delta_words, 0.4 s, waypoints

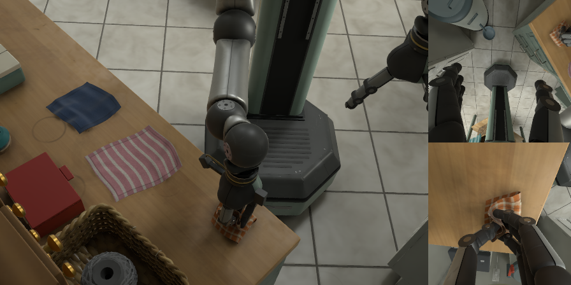R 89 903 459, -1 100 -7, 58 6 81, 0, tips 0 -7 145, 23 -2 145, 0 9 150, -23 -4 145. L 365 660 573, 0 100 0, -100 0 0, 126, tips 0 76 145, 23 -74 147, 0 -74 147, -23 -74 147. Camera 1740, 4 81 58, 100 -5 0

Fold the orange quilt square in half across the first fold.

R right 8 up 4 away 11 tipaway 0t500509496i500500500m500486495r500500500 L right 1 away 1
